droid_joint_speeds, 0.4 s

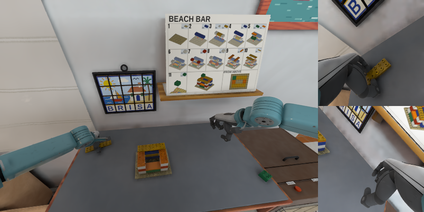R joints 72 90 -68 128 61 -57 46, 445 -380 152, 0 1 -100, 100 0 0, 26, tips 16 18 106, 17 75 107, 6 43 75. L joints 82 28 -95 75 41 -58 74, 643 178 8, 0 0 -100, -99 -17 0, 16, tips 17 -25 106, 18 -67 107, 6 -44 71. Torso joints 273. Base. Head -16 34. Camera 167 -24 547, 80 -23 -56, -28 -96 0

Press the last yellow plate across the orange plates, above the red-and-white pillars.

[0.00, 0.00, 0.00, 0.00, 0.00, 0.00, 0.00, 0.73, 0.000, 0.000, 0.000, 0.000, 0.000, 0.000, 0.000, 0.000, 0.000, 0.04, 0.02, 0.02, 0.05, 0.03, -0.05, -0.03, 0.88, 0.000, 0.000, 0.000, 0.000, 0.000, 0.000, 0.000, 0.000, -0.008, 0.000, 0.000, 0.000, 0.000, 0.00, 0.00]
